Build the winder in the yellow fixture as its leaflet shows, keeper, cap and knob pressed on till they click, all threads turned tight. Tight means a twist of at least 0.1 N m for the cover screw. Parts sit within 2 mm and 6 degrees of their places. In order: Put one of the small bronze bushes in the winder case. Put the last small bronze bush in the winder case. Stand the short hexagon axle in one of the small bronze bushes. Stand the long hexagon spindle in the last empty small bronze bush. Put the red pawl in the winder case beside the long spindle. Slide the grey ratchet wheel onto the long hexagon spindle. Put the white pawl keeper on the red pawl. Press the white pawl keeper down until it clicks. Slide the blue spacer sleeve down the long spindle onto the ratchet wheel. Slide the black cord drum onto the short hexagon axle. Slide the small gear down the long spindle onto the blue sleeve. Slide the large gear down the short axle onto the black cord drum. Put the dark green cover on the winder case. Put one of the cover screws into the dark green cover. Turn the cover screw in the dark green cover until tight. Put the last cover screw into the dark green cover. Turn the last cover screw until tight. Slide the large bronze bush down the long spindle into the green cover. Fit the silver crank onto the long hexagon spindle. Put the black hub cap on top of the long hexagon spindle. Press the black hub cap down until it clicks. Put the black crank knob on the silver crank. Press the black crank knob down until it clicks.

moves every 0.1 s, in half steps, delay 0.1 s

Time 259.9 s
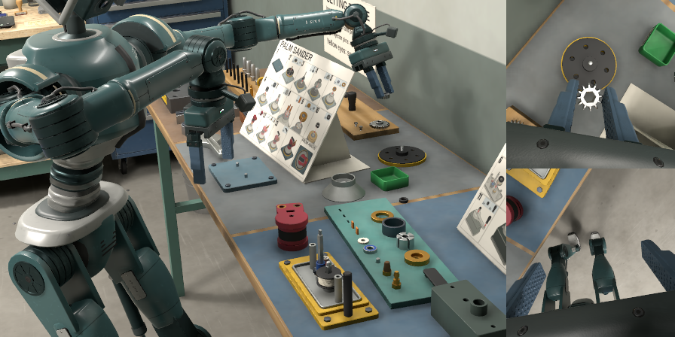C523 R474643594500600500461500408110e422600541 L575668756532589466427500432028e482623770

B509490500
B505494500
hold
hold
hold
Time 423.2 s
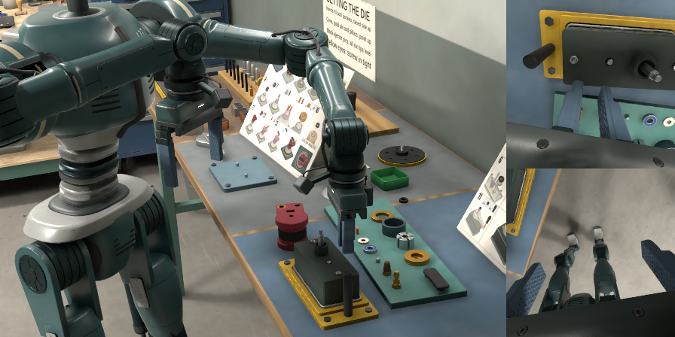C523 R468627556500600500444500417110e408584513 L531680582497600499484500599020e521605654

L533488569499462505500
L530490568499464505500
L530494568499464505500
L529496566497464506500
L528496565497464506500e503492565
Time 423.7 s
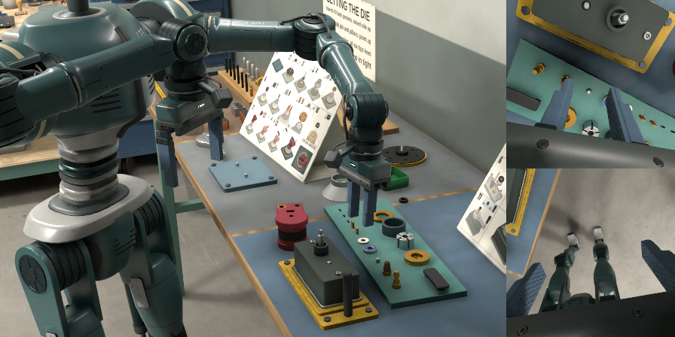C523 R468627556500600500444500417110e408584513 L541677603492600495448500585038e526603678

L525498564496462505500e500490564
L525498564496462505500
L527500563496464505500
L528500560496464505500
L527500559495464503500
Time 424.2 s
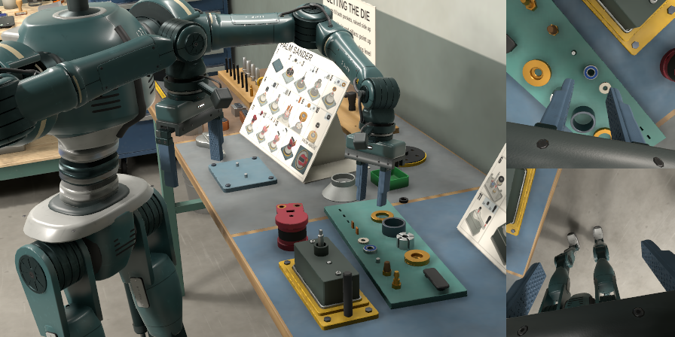C523 R468627556500600500444500417110e408584513 L548676620490599488421500562038e524602695

L528500560495464503500
L529500559495464503500
L529500559495464503500
L531500558497464502500
L533498557496462500500
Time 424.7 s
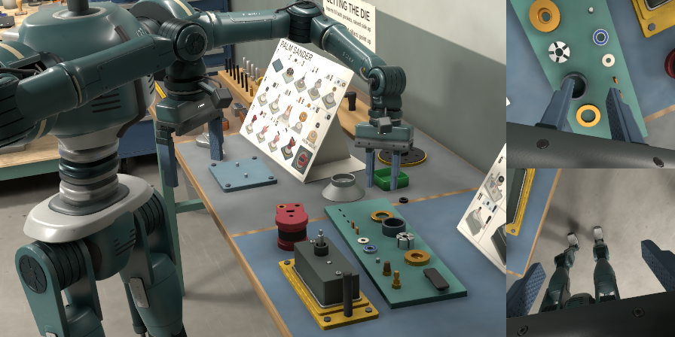C523 R468627556500600500444500417110e408584513 L555676635493598480406500534038e521603708

L534498556494462501500
L534500559494464501500
L535500558493464500500
L535500558495464499500
L537500557495462499500
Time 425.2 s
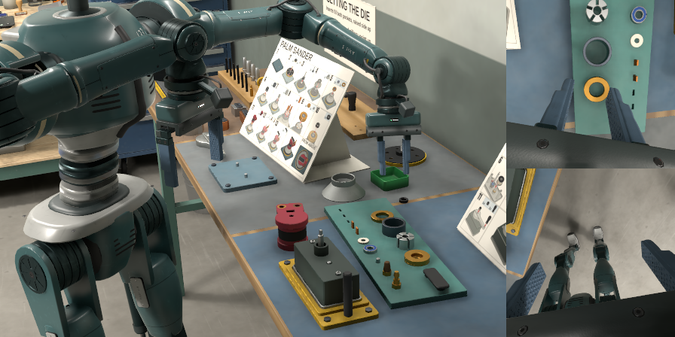C523 R468627556500600500444500417110e408584513 L564676651500596474400500500038e515603719

L538500559495462499500
L537500562495464499500
L537500562495464499500
L537498562494464497500
L537498564494464497500
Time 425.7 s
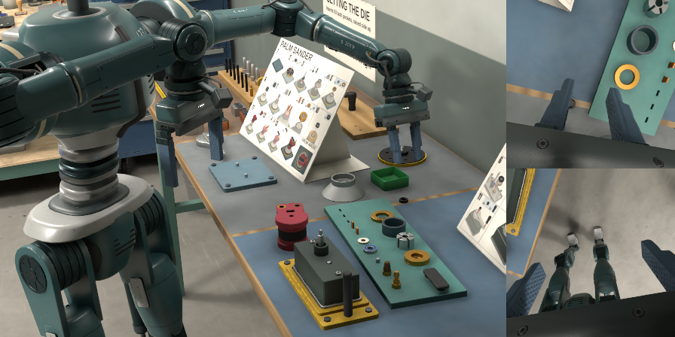C523 R468627556500600500444500417110e408584513 L575676667511595471406500465038e510603727

L537500569494462497500
L538500570495462496500
L537500573495464496500
L536500576495464496500
L535500577498464497500
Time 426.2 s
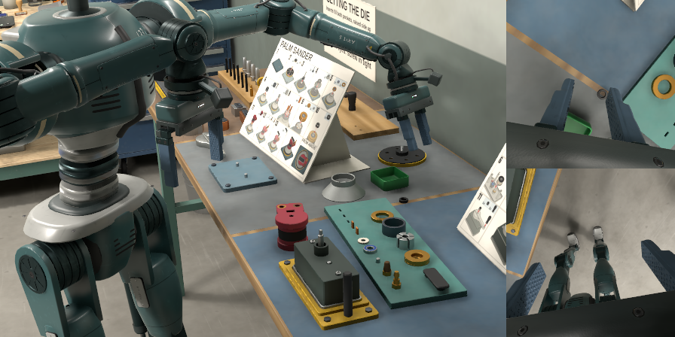C523 R468627556500600500444500417110e408584513 L585676686525593472424500435038e506604732

L531498574498468497500
L525498564498474497500
L516500548498480497500
L510500529499488498500
hold
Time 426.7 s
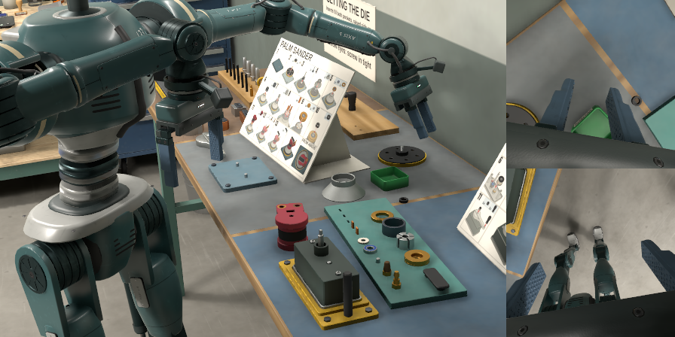C523 R468627556500600500444500417110e408584513 L592675704535591478445501417038e503604735

L501500502
L500500500
hold
R500496500 L500498500 B499501500
B496504501
B493508502
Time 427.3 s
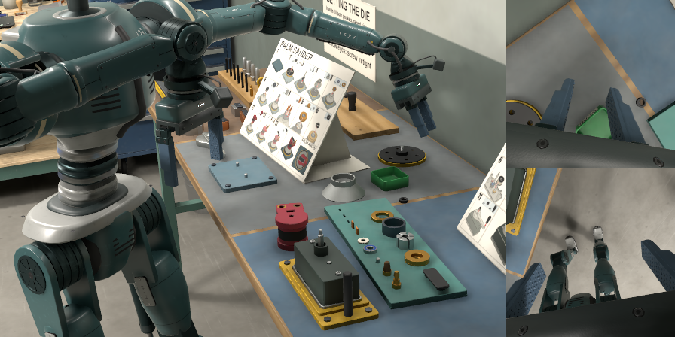C523 R468627556500600500444500417110e408584513 L593675706535591478446501416038e503604735

B489511504
B486515505
B482519506
B479522507
B476525508
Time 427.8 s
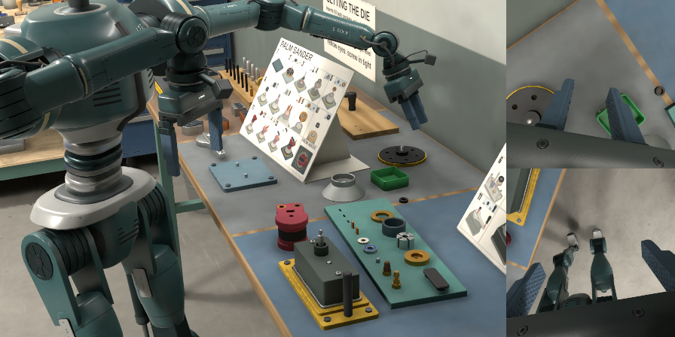C523 R468627570500600500446500416110e408584526 L589675722536591479448501414038e499604750

B474528509
B471531510
B469533510
B467534511
B465536511
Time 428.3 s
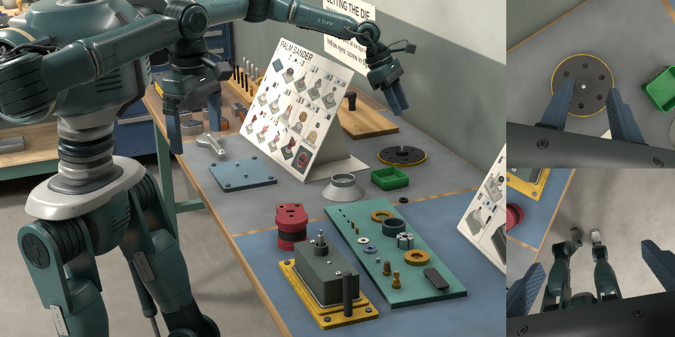C523 R466627593500600500449500414110e409584544 L583675749536591480451501413038e492604771

B464537512
B464538512
B465537512
B465537512
B465537512
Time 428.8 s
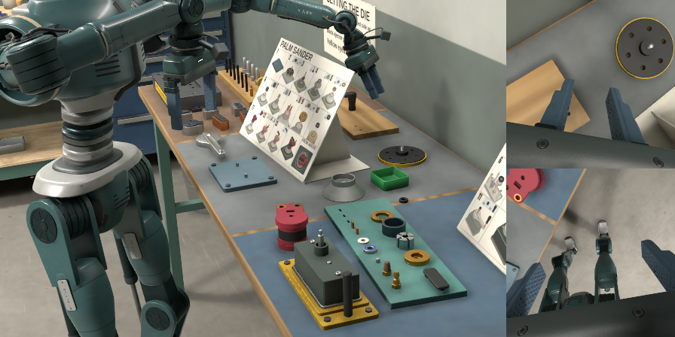C523 R463627624500600499453500412110e407583572 L572675785537591482455500411038e481604802

B465537511
B466535511
B468533511
B471530510
B473528509
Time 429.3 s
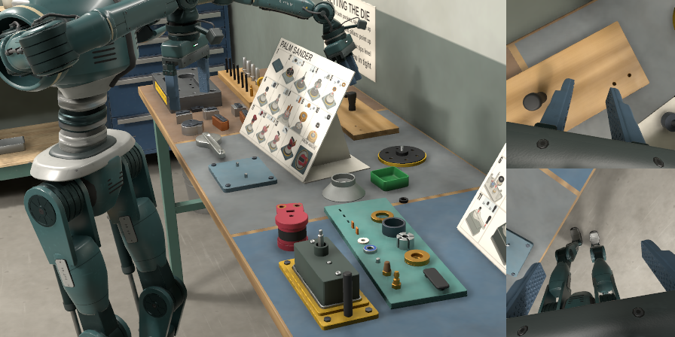C523 R459627653500600499457500410110e405583599 L560675818538591483459500409038e469604832

B476526508
B479523507
B482519506
L501500497502500499500 B484516505
B488512504
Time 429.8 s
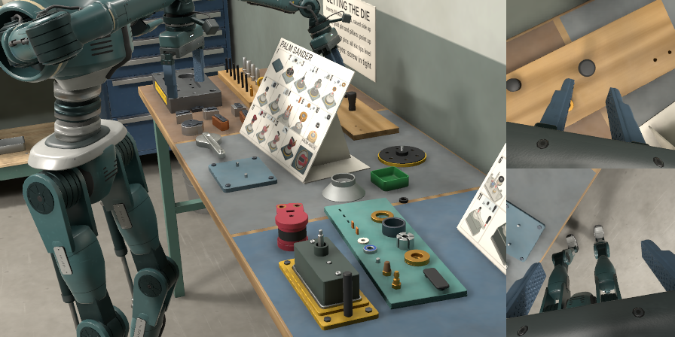C523 R455627671500600499459500409110e403583617 L552675840539591484461501408038e460604852

B492509503
B496505501
hold
hold
hold
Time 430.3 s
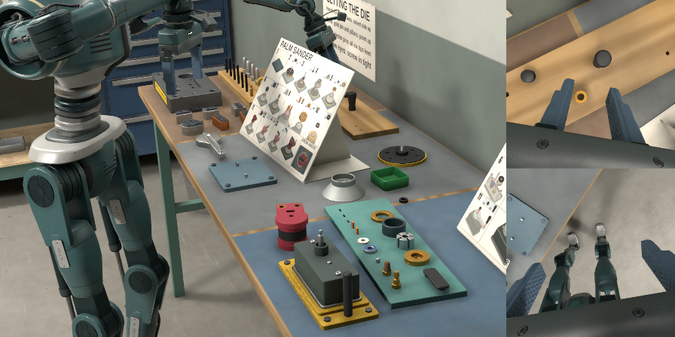C523 R454627676500600500460500409110e402583622 L550675844539591485462501407038e457604858

hold
hold
L496508505
L491520508
L486540512
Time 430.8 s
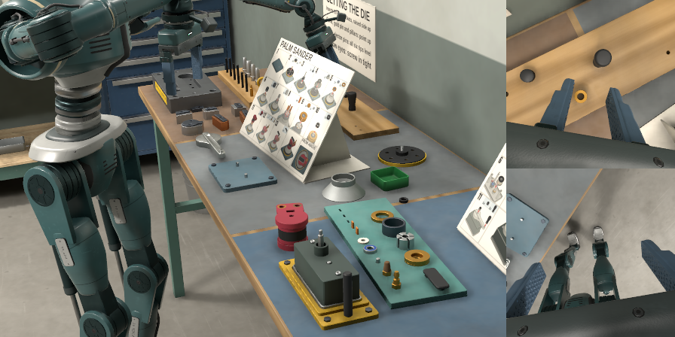C523 R454627676500600500460500409110e402583622 L550676845539591485462501407038e457604858

L485556513
L492560509
L498556504500498500500
L500544500
L500530500
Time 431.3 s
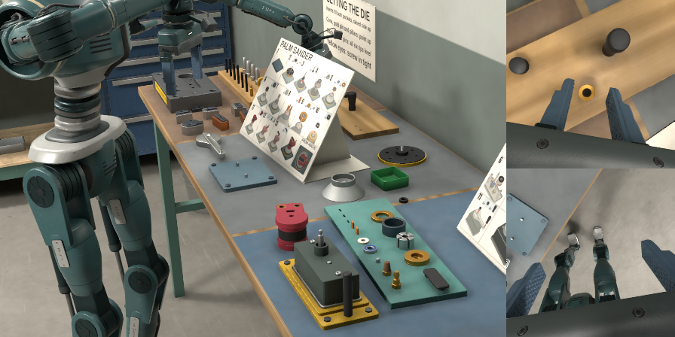C523 R454627676500600500460500409110e402583622 L547691847539591485463501407038e458607857

L500514500
hold
L500500500
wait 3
L501500497
hold
hold
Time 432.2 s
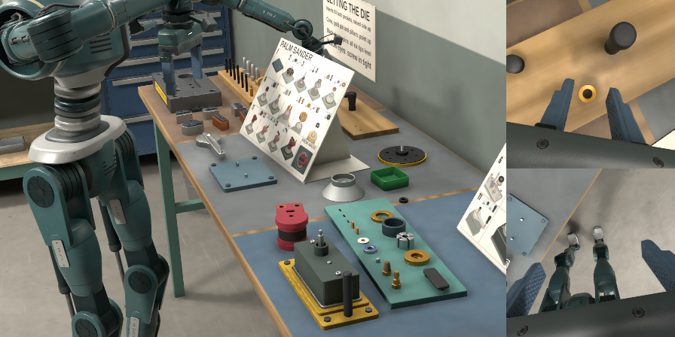C523 R454627676500600500460500409110e402583622 L547694847539591486463501407038e459608856

hold
L500508500
L500518500498500501500
L499526503
L499526503
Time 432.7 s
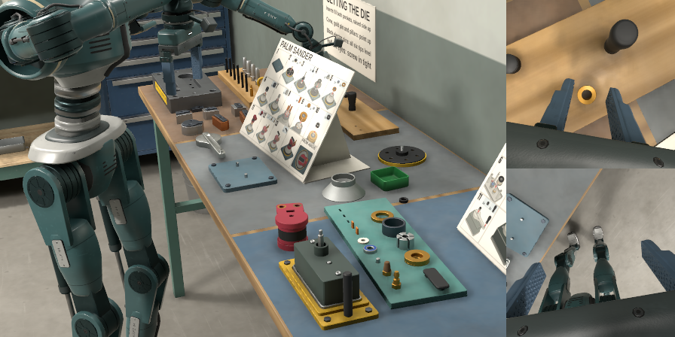C523 R454627676501600500460500409110e402583622 L547696847539591485463500407038e460609855

L500520500
L500514500
L500508500
L500504500
hold
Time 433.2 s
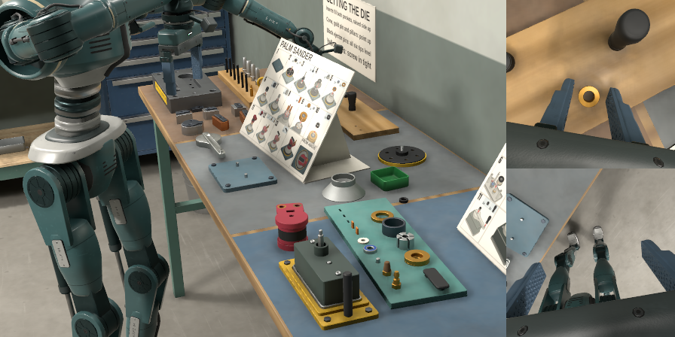C523 R454627676500600500460500409110e402583622 L547700847539591485463500407038e462611853

L500500500500500500462
hold
hold
hold
hold
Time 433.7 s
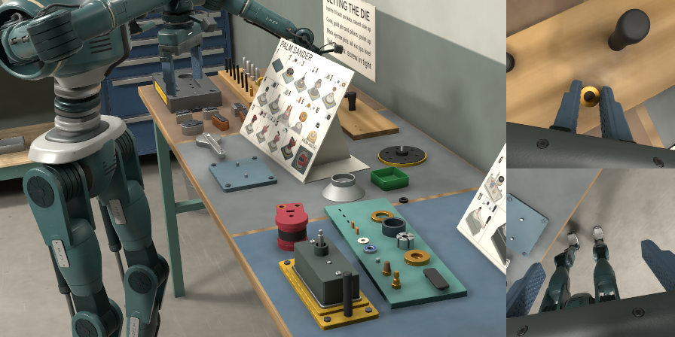C523 R454627676500600500460500409110e402583622 L547700847539591485463500407021e462611853

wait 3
L500478500
L500452500
L500426500
L500412500
L508406502
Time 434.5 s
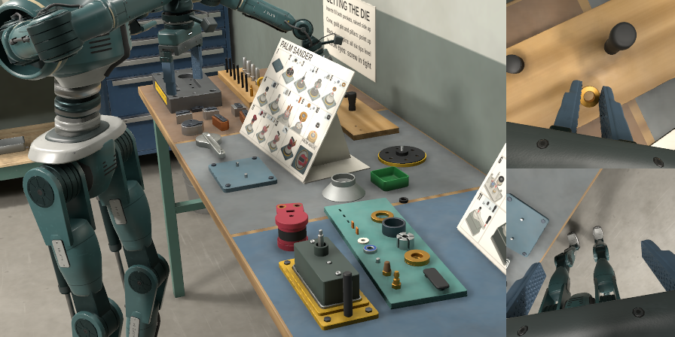C523 R454627676500600500460500409110e402583622 L547691847539591485463501407021e459607856

L518412503
L522432506
L522454506
L514476504
hold
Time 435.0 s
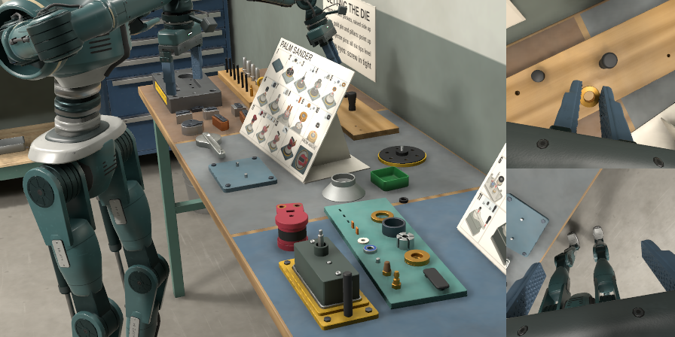C523 R454627676500600500460500409110e402583622 L552670848539591485463500407021e457604858

hold
hold
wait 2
L500500500 B502498500
B505494500
B508489500
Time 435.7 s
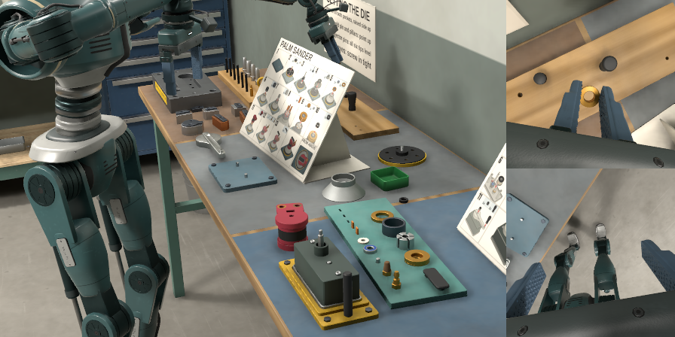C523 R454627675501600499460500409110e403583621 L553670848539591485463500407021e458604856

B511485500
B514481500
B516478500
B519474501
B521471501
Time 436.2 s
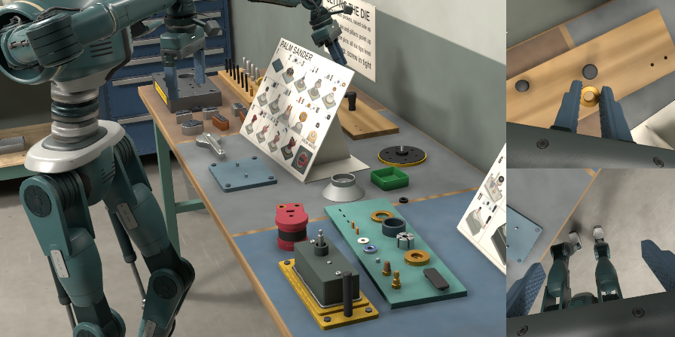C523 R457627665501600499460500409110e405583611 L555670838539591485463500407021e460604847

B523468501
B524467500
B526465500
B527463500
B527463501
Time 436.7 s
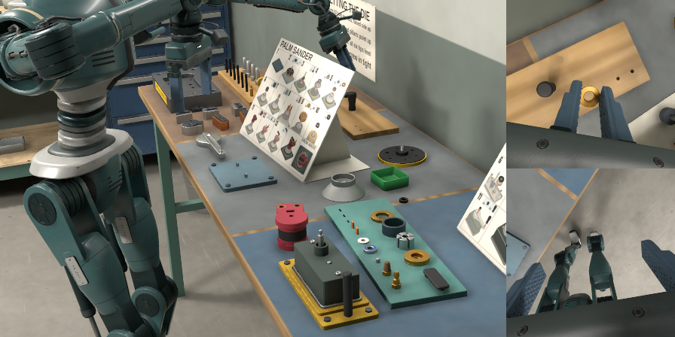C523 R462627644501600500460500408110e410583590 L559670817539591485463500407021e464604826

B527463501
B527463501
B527464500
B526465500
B524467500
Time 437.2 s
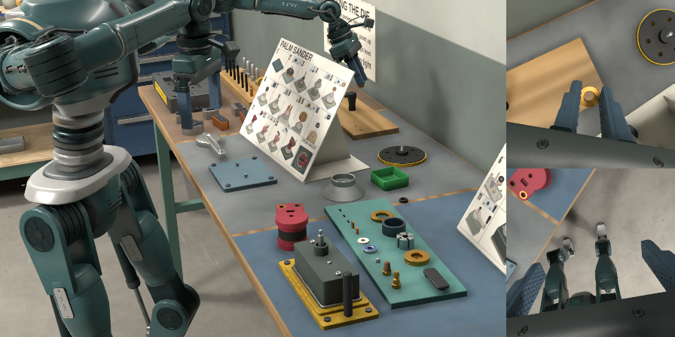C523 R468627619500600500460500408110e416583566 L565670793539591485463500407021e470604801

B523468501
B521471501
B519474501
B516478500
B513482500
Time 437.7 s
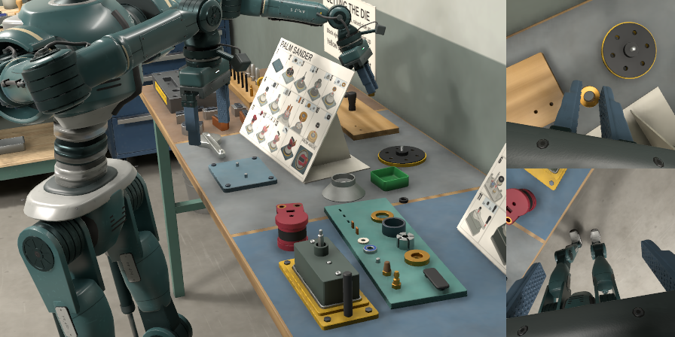C523 R473627599500600500460500408110e421584545 L569669773539591485463501407021e474604781

B511486500
B508490500
B504494500
hold
hold
